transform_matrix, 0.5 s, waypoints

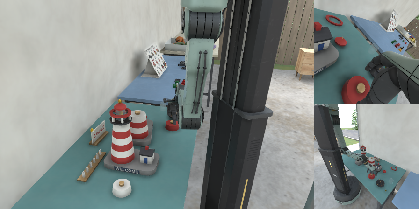R -50 -534 74, 0 0 -100, -14 -99 0, 101, tips 20 -3 149, 30 116 150, 8 117 150, -13 49 80. Base. Camera 475 758 810, -28 -86 -42, -95 30 1
matrix: 0.990 -0.139 0.003 -0.050 -0.139 -0.990 -0.001 -0.534 0.003 0.001 -1.000 0.074; gripper: 0.101; thumb: 0.020 -0.003 0.149; index: 0.030 0.116 0.150; middle: 0.008 0.117 0.150; ring: -0.013 0.049 0.080
base: 0.000 0.000 0.000

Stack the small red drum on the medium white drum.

matrix: 0.990 -0.139 0.003 -0.050 -0.139 -0.990 -0.001 -0.534 0.003 0.001 -1.000 0.032; gripper: 0.098; thumb: 0.020 -0.001 0.149; index: 0.030 0.114 0.150; middle: 0.008 0.113 0.150; ring: -0.013 0.049 0.079
